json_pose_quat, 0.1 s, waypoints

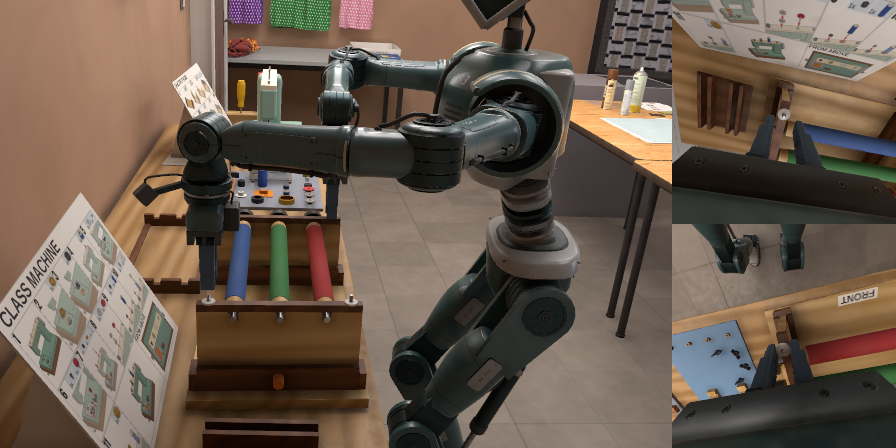R 350 93 178, -1 0 -100, -18 98 0, 19. L 491 487 206, 0 -1 -100, 18 -98 1, 27. Base. Camera 239 1362 651, 7 -93 -37, -99 -10 5
{"right": {"position": [0.350, 0.093, 0.178], "rotation": [0.004, 0.091, -0.996, 0.001], "gripper": 0.019}, "left": {"position": [0.491, 0.487, 0.206], "rotation": [0.004, 0.996, 0.091, -0.001], "gripper": 0.027}, "base": [0.000, 0.000, 0.000]}

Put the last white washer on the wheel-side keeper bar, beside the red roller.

{"right": {"position": [0.350, 0.094, 0.170], "rotation": [0.003, 0.087, -0.996, -0.002], "gripper": 0.013}, "left": {"position": [0.491, 0.488, 0.206], "rotation": [0.003, 0.996, 0.085, -0.001]}}
